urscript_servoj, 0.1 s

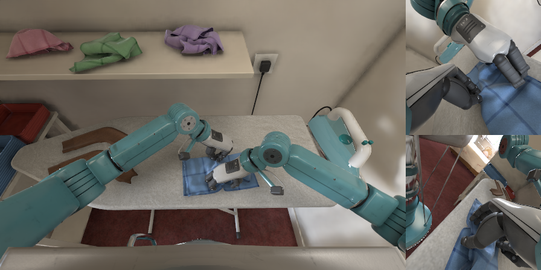R joints 28 35 -54 112 63 -66 -38, 313 -66 895, 0 1 -100, -3 100 1, 44, tips 15 17 125, 21 76 125, 4 76 125. L joints 42 10 -58 84 58 -67 -34, 406 -54 909, 0 0 -100, -6 100 0, 0, tips 16 -33 124, 21 -47 124, 5 -44 124. Torso joints 410. Base. Head 0 54. Camera 109 0 1457, 58 0 -81, 0 -100 0
servoj([0.4842, 0.6104, -0.9455, 1.9556, 1.0910, -1.1553, -0.6673]) # right
rq_move(138) # right
set_thumb([0.015, 0.017, 0.125]) # right
set_index([0.021, 0.076, 0.125]) # right
set_middle([0.004, 0.076, 0.125]) # right
servoj([0.7370, 0.1763, -1.0059, 1.4737, 1.0085, -1.1689, -0.6005]) # left
rq_move(255) # left
set_thumb([0.016, -0.033, 0.124]) # left
set_index([0.021, -0.047, 0.124]) # left
set_middle([0.005, -0.044, 0.124]) # left
set_torso([0.410])
set_base([0.000, 0.000, 0.0000])
set_head([-0.0010, 0.9497])

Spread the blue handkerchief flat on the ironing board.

servoj([0.4836, 0.6071, -0.9488, 1.9483, 1.0862, -1.1559, -0.6674]) # right
rq_move(164) # right
set_thumb([0.015, 0.022, 0.125]) # right
set_index([0.021, 0.072, 0.125]) # right
set_middle([0.004, 0.071, 0.125]) # right
servoj([0.7382, 0.1752, -1.0058, 1.4719, 1.0092, -1.1693, -0.6010]) # left
set_thumb([0.019, -0.064, 0.111]) # left
set_index([0.018, -0.027, 0.115]) # left
set_middle([0.005, -0.036, 0.119]) # left
